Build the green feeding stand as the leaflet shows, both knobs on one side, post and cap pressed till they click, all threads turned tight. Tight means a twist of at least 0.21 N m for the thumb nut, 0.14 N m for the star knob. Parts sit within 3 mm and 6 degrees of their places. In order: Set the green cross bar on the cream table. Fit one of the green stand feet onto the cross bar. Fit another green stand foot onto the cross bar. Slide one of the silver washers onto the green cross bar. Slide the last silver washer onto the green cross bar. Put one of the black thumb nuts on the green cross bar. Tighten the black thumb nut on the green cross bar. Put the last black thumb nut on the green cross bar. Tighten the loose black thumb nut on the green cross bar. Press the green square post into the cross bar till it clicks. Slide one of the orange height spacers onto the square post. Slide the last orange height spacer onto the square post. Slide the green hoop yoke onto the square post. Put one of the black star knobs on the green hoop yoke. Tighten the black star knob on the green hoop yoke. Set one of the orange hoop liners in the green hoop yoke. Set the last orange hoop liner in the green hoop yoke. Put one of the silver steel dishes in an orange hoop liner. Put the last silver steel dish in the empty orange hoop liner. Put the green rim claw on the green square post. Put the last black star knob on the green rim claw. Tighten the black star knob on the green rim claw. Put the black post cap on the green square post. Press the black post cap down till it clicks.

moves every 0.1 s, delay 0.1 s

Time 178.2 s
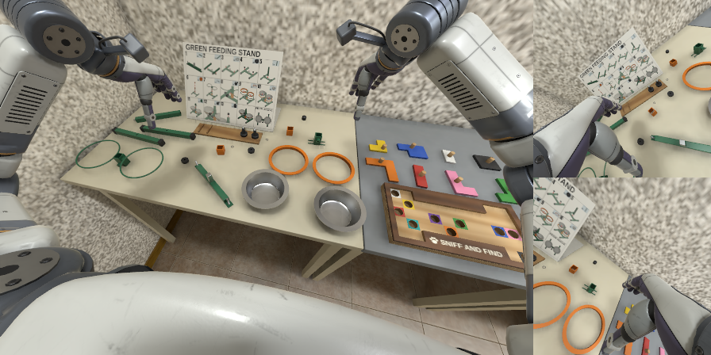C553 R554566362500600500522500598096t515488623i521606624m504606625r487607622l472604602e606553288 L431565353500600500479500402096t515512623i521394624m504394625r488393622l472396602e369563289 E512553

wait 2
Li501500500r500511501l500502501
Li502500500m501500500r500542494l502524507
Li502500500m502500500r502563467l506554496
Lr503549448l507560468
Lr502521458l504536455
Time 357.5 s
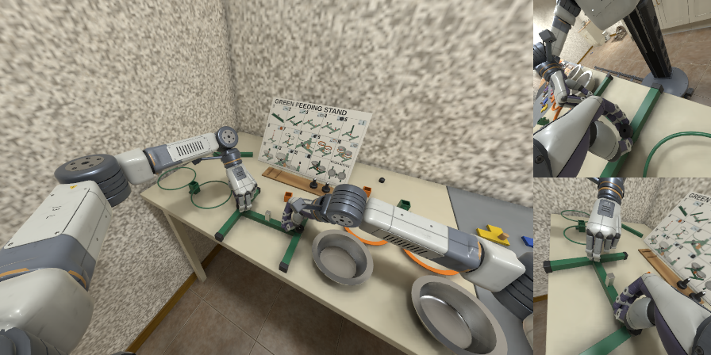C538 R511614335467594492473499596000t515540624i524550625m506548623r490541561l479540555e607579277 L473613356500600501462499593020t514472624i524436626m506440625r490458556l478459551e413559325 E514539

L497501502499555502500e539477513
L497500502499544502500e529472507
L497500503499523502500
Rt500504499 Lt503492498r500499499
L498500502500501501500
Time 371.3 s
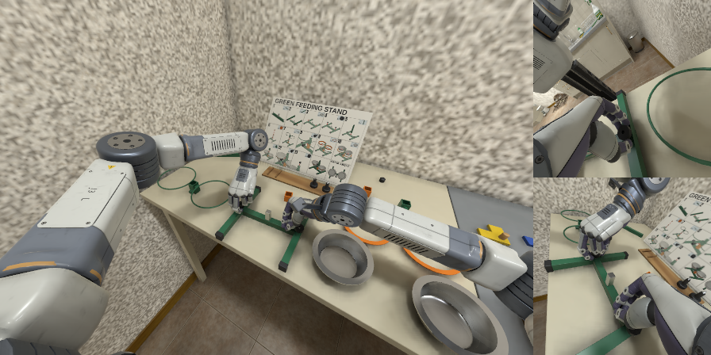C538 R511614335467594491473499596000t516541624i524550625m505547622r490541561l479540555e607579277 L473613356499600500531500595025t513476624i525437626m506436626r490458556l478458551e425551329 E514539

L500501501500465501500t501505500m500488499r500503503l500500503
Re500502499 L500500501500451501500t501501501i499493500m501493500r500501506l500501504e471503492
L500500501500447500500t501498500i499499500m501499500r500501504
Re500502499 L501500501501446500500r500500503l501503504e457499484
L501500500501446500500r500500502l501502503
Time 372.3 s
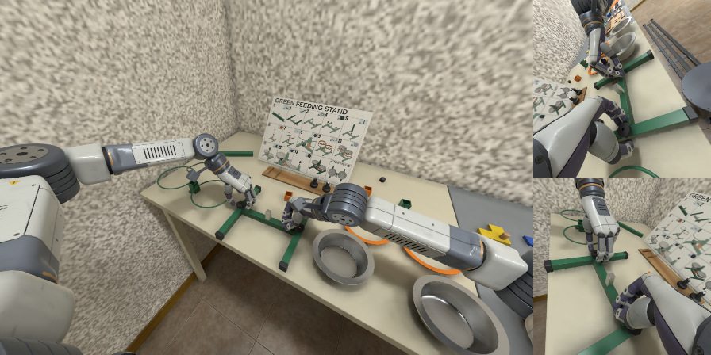C538 R511613335467594492473499596000t516541624i524550625m505547622r490541561l479540555e608578277 L473613357498600499400498505037t515479624i524427626m507427625r490460565l479461559e389547311 E514539

L501500501501461500500
L501500500500467499500
L500501500500468499500
L500501500500468500500e497496496
L501501500500467501500e499506500
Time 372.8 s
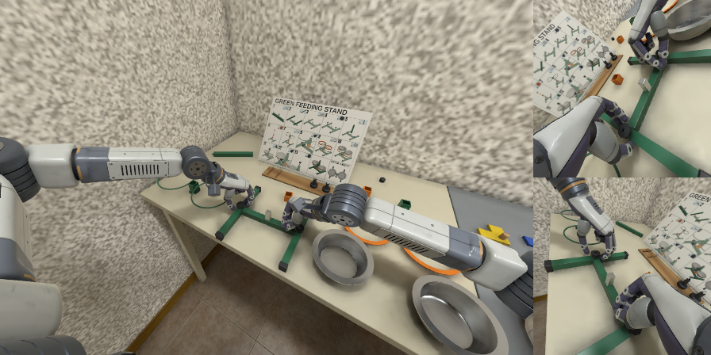C538 R511614335467594491473499596000t516541624i524550625m505547622r490541561l479540555e607578277 L473613357499600499418498443037t515479624i524427626m507427625r490460566l479461559e384542306 E514539

L501501502500467501500
L500500502501464500500
L500500501501459500500
L500500502501456500500
L501501502500451500500e531499524
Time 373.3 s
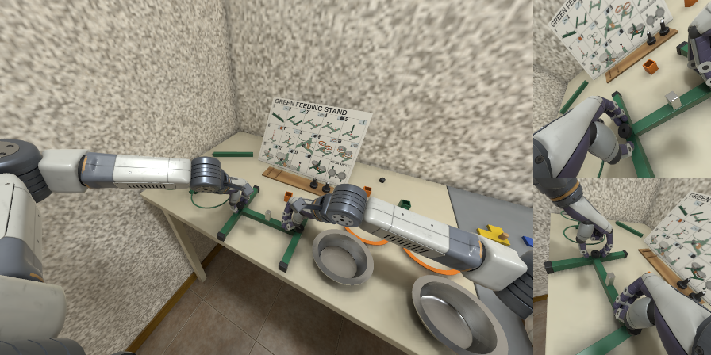C538 R511614335467594491473499596000t516541624i524550625m505547622r490541561l479540555e607578277 L473614357499600499476499403037t515479624i524427626m507427625r490460566l479461559e389545311 E514539

L500501502500447501500
L500500501500446501500e545498527
L500501500500445501500t500496501i500506500m500505500
L501501501500445502500e547504522
L501501500500449502500t500496500i500507500m500505500e542496516
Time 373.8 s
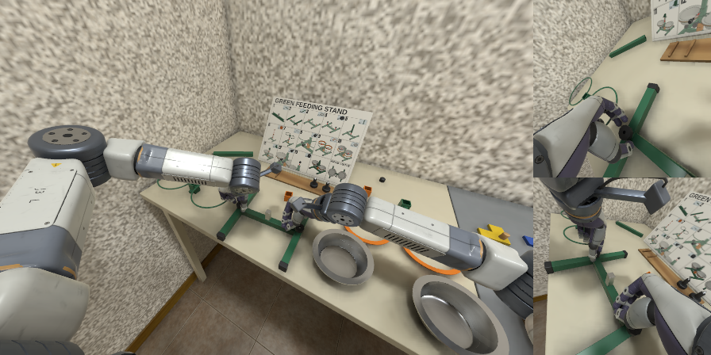C538 R511614335467594491473499596000t516541624i524550625m505547622r490541561l479540555e607578277 L472614357500600500570500428031t515477625i524431626m506431625r490460566l479461559e411545324 E514539

L501500500500469501500t500499500i500506500m500505500
Rm501502503 Li500506500m500505500
Li500507500m500505500
Li500507500m500505500
Li500502499m500505500
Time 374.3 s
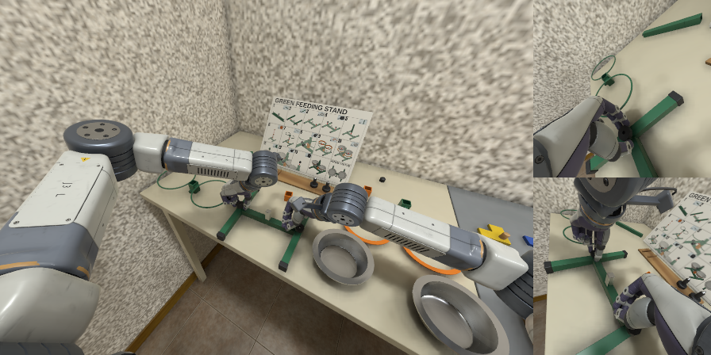C538 R511614335467594491474499596000t516541624i524550625m506546622r490541561l479540555e607578277 L472613357499600500586501450023t514477625i524440626m507438626r490460566l479461559e417544326 E514539

L501501500499501500500t501494499i499504498m500502499
Lt502485496i498508497m499505497r500499498l500499499
L501501500500505500500t502478494i498512496m499508496r500500497l500500497
L501501501500522500500t501483496i498510497m500507497r500500497l501500497e487493495
L500501501499540500500m500507497r500500497l501499497
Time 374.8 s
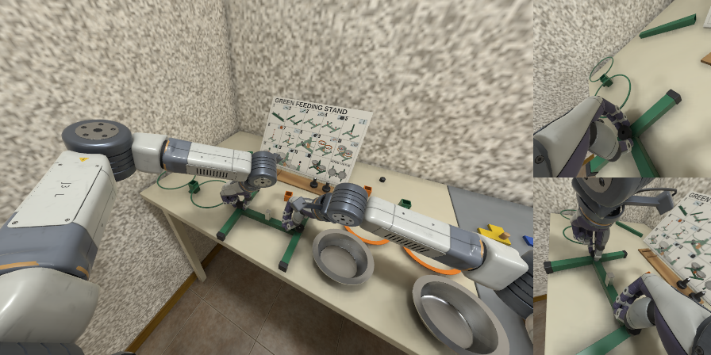C538 R511614335467594491474499596000t516541624i524550625m506546622r490541561l479540555e607578277 L472613357499600500578501437019t515474624i524440626m506439625r490460563l479461557e415542325 E514539

L500501500499549499500r500500497l501499498
Rm500503502 L500501500499550499500t501482495i498511496m499508496r500500497l500500498
L500501500499551500500t501480494i498512496m499509496r500500497l500500498
L500501500500551500500t501478493i498513495m500510496l500500498
L500501500500550499500r500499497l500499498e461501473
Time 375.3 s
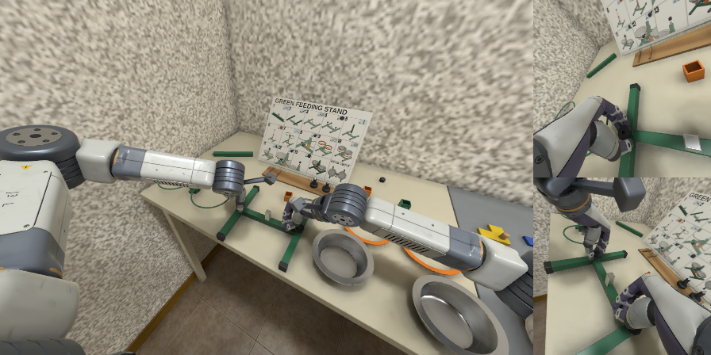C538 R511614335467594491473499596000t516541624i524550625m506547622r490541561l479540555e607578277 L473613357498600499495499400019t516474624i524440626m506439625r490460559l479460553e393543314 E514539

L499501500499549499500
L499501501499544499500l500499499
L499501501499538499500t500479494r499499499l500499499
L499501501499532499500
L499501502500518499500
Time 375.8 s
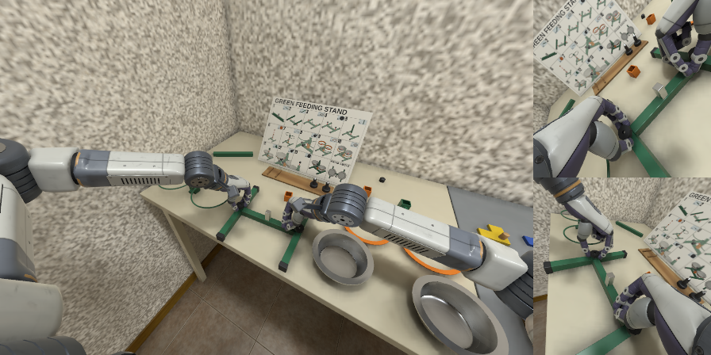C538 R511614335467594491473499596000t516541624i524550625m506547622r490541561l479540555e607578277 L473613357499600499427499432019t516473624i524440626m507439625r490458557l478458551e383543306 E514539

L499501502500506500500t499479494r500498499e499497499
hold
hold
Rm500502503 L499501501499501500500t497478493m499509496
L499501501499513500500
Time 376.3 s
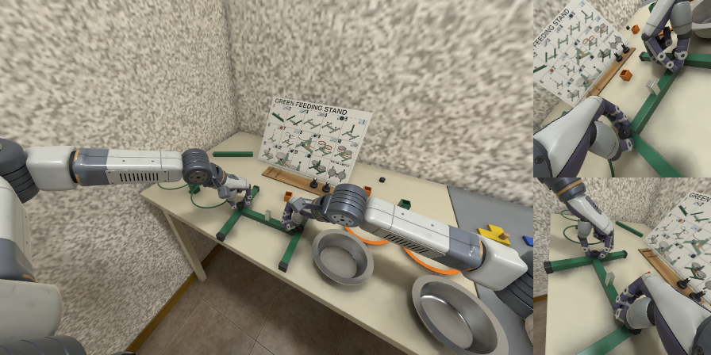C538 R511614335467594491473499596000t516541624i524550625m506547622r490541561l479540555e607578277 L473613357499600500422499437019t517474625i524440626m507440625r490457556l478458551e383542306 E514539

L499501501499526500500
L499501501499531500500e502518504
L499501502499522500500
hold
Lt496479493
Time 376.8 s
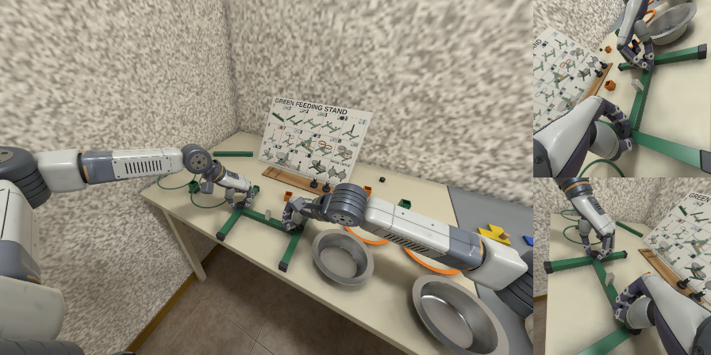C538 R511614335467594491473499596000t516541624i524550625m506546622r490541561l479540555e607578277 L473613357499600500404499471019t517473624i524440626m506440625r490457556l478458551e384547307 E514539

hold
hold
L499501501499518500500e504518505
Re499503499 L498501501499536500500e511528511
L498501501499533500500t494479493
L499501501499516500500
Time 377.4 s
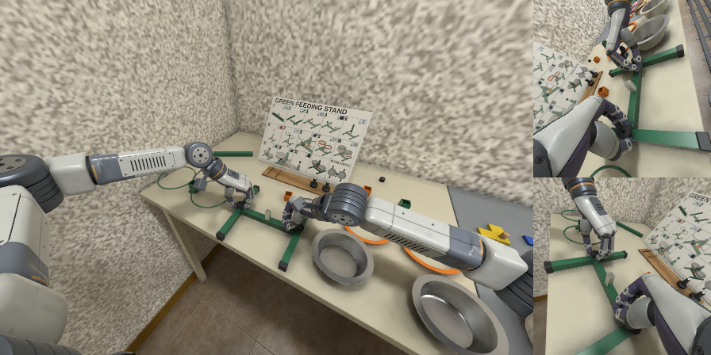C538 R511614335467594491473499596000t516541624i524550625m506546622r490541561l479540555e607578277 L473613356499600500400499502019t517473624i524439626m506439625r490457556l478458551e387554310 E514539

L499500501499505500500
Rt500503498
hold
Lt493480493i497515495
hold
L499501501500512501500
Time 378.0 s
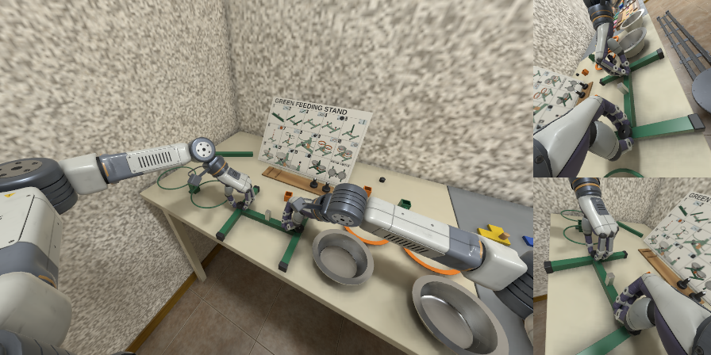C538 R511614335467594491473499596000t516540624i524550625m506546622r490541561l479540555e607579277 L473613356499600500401499510019t517473624i524439626m506439625r490457556l478458551e388555311 E514539

L498501501499533501500t492480493m500509496
L499501501499536500500
L499501501499520500500t497482495i497518494m500507497
hold
L498501500
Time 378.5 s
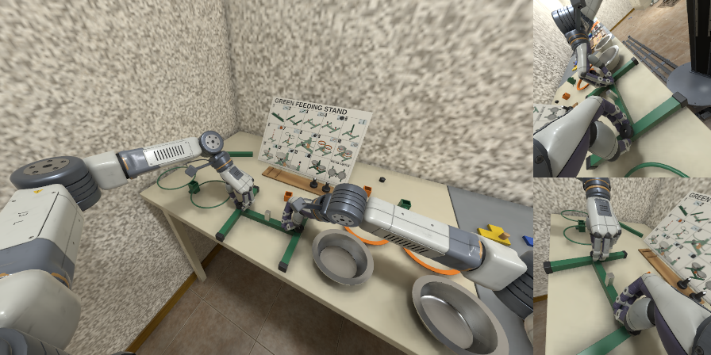C538 R511614335467594491473499596000t516540624i524550625m506546622r490541561l479540555e607579277 L473613357499600500412499548017t512471624i524437627m506441624r490457556l478458551e395557316 E514539

L498501500499501501500
hold
hold
L498502501499523501500
L498502500499541501500t499482494i498519493m500506497e534501519
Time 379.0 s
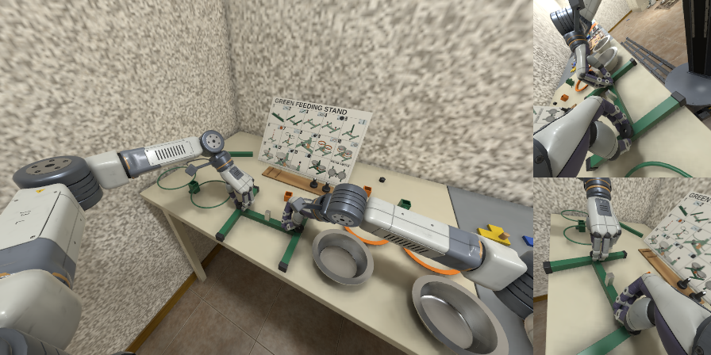C538 R511614335467594491473499596000t516540624i524550625m506546622r490541561l479540555e607579277 L473613357499600500414499551017t513471624i523437627m506441625r490457556l478458551e398558318 E514539

L499501501499531500500i498518494
hold
hold
Lt495482494i498517494m500504498
L498501501499501501500
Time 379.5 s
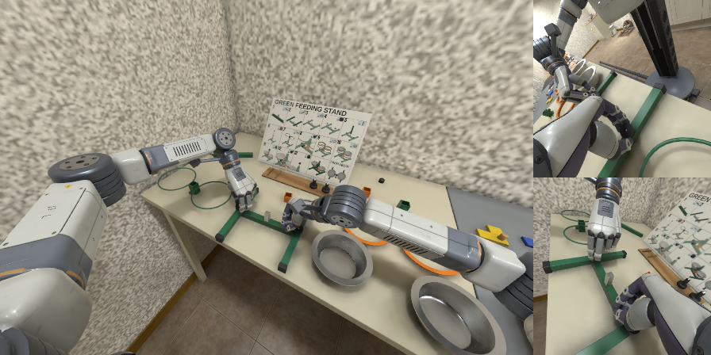C538 R511615335467594491473499596000t516540624i524550625m506546622r490541561l479540555e607579277 L473614357499600500437500578017t515472624i524436627m506442624r490457556l478458551e405559322 E514539

hold
Lt496486496i498514496m500503499
L498501500500500501500t499496499i499505499m500501500
L497502501500499501500t506505501i499498500m500497500
L497502501499498501500t505507501i499496500m500495500
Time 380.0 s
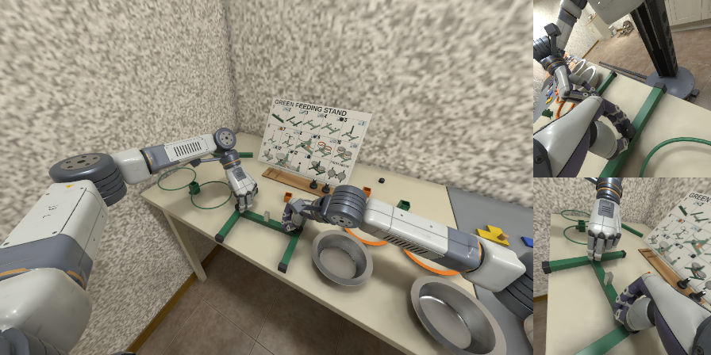C538 R511615335467594491473499596000t516540624i524550625m506546622r490541561l479540555e607579277 L473614356499600500437499578014t510469623i525436627m507443624r490457556l478458551e404559322 E514539

L498502501499497500500t504508501i500495500m500494501
L499501500499497500500t502514500i500486498m500483501r500502504l500501504
R501505499 L500499500500497500500t501505500i499492498m500488501r500501503l500501503
R501497499m500504503 L500490500t500505500i499490498m500489500r500502506l501503504
R501488500 L500480501i500498500r500500504l501501504
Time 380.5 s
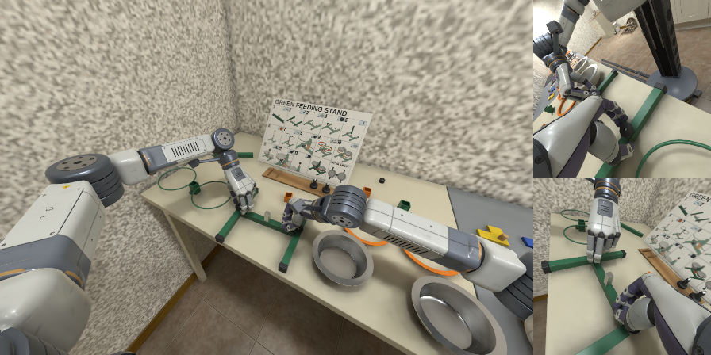C538 R511615335467594491474500596000t516540624i524550625m506546622r490541561l479540555e607579277 L473614356499600500434499575041t515481624i524424625m507427625r490458559l478460554e403558321 E514539

R501479500 L500475500r500500504l501501504
R500476499 L500475500i500502500r500500502
R499477500m501500500 L500485499r500500502l500500502
R500479501 Li500501500
R500487500 Lr500501501
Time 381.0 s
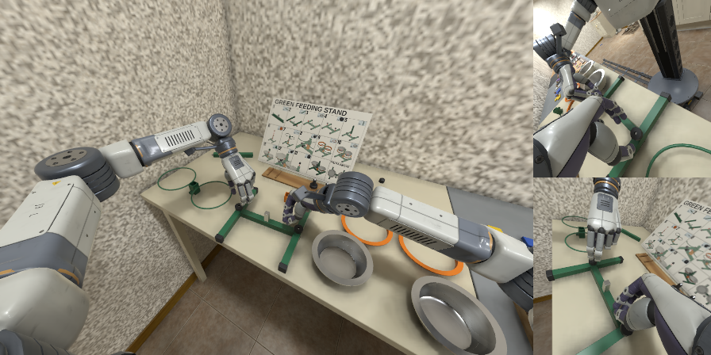C538 R511604335467594491474500596000t516541623i524550625m506549624r490541561l479540555e607573279 L473603356499600500434499575046t515483624i524423625m507423625r490459564l479461559e403555321 E514539

Lr500501501
L500500500
Lr500500501
hold
hold
Re500500500 L500476500e502487501
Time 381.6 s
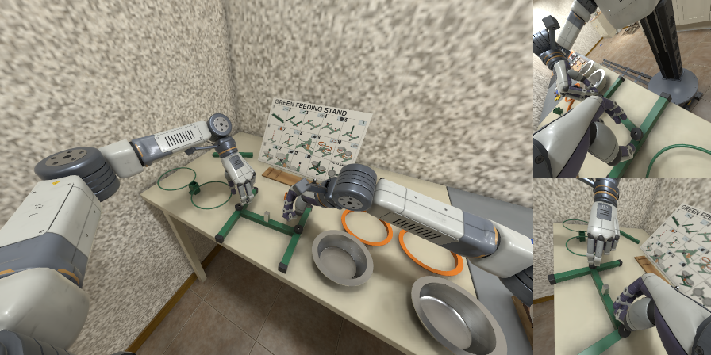C538 R511602334467594491474500596000t516541623i524550625m506549624r490541561l479540555e607573279 L473603356499600500434499575046t515483624i524423625m507423625r490460566l479461559e403555321 E514539

L500456500e503479502
L501465500500500500500
hold
hold
hold
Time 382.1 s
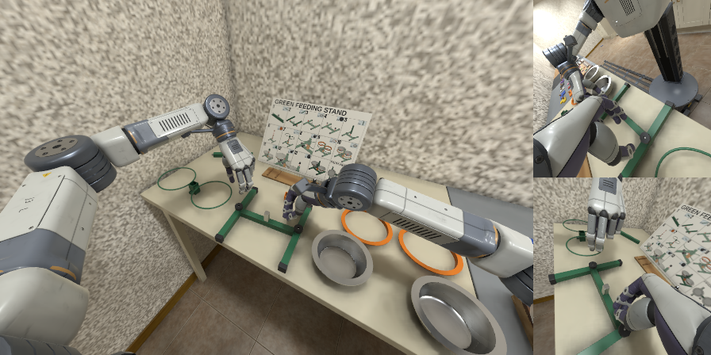C538 R511601334467594491474500596000t516541623i524550625m506549624r490541561l479540555e607572279 L473591356499600500434499575046t515483624i524423625m507423625r490460566l479461559e403549321 E514539

hold
hold
B500500496
B500500485
L500500500 B500500469
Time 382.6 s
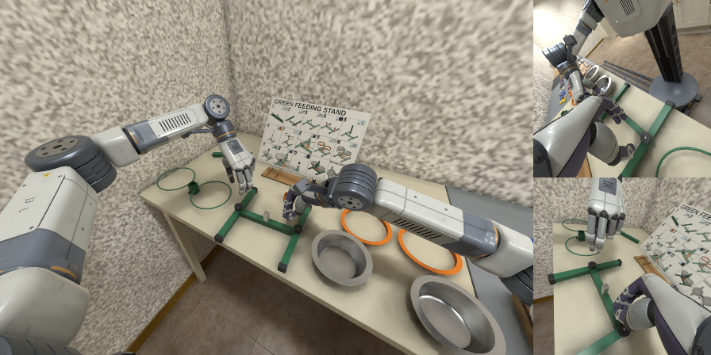C538 R511601334467594491474500596000t516541623i524550625m506549624r490541561l479540555e608572279 L473591356499600500434500575046t515483624i524423625m507423625r490460566l479461559e404549321 E514539

B500500454
B499500442
B499499435
B501499433
B500500433
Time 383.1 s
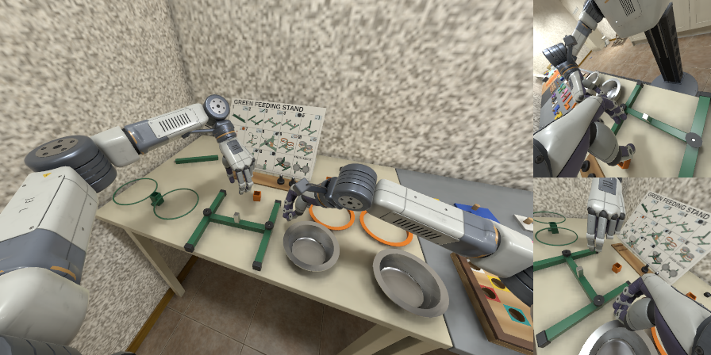C538 R511601335467594491474500596000t516541623i524550625m506549624r490541561l479540555e607572279 L473591356499600500434499575046t515483624i524423625m507423625r490460566l479461559e403549321 E514539

B499500439
B500500448
B500500461
B500500476
hold
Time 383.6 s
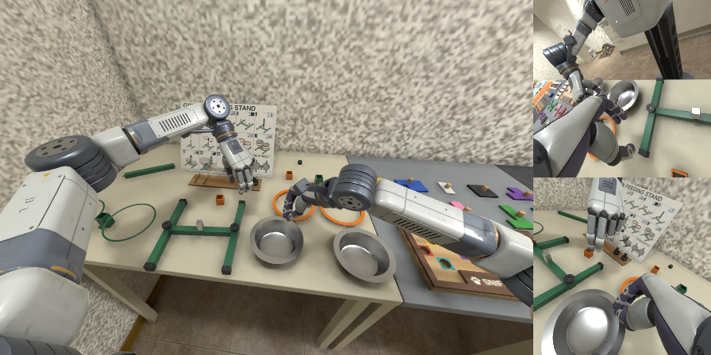C538 R511601335467594491474500596000t516541623i524550625m506549624r490541561l479540555e607572279 L473591356498600500434499575046t515483624i524423625m507423625r490460566l479461559e403549321 E514539

hold
hold
hold
hold
hold
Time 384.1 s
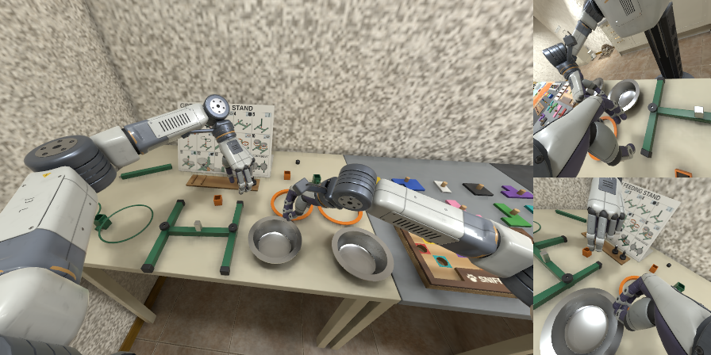C538 R511602334467594491474500596000t516541623i524550625m506549624r490541561l479540555e607572279 L473591356499600500434499575046t515483624i524423625m507423625r490460566l479461559e403549321 E514539

hold
hold
E504499
E524495
E555490
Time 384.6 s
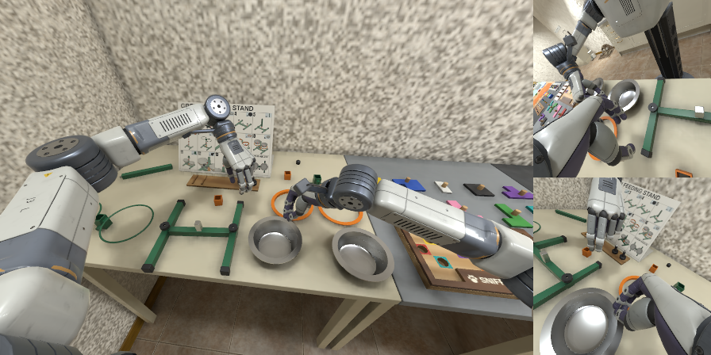C538 R514602334467594492476500597000t516541623i524550625m506549624r490541561l479540555e609573275 L476591357499600500436499576046t515483624i524423625m507423625r490460566l479461559e406549323 E516538

E583485
E594483
E584484
E555490
hold
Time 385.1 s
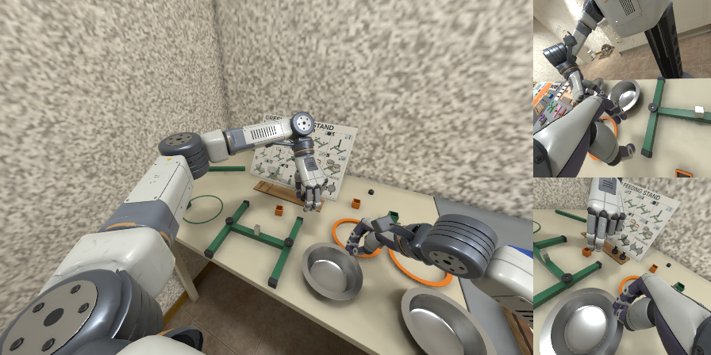C534 R557603316466594506518500598000t516541623i524550625m506549624r490541561l479540555e619574224 L531593352499600500473499596046t515483624i524423625m507423625r490460566l479461559e453551351 E540534

hold
hold
hold
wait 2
L500499501500496500500t500496500i500504500m500504500
L499497502501492500500i500502500m499502500r500500499
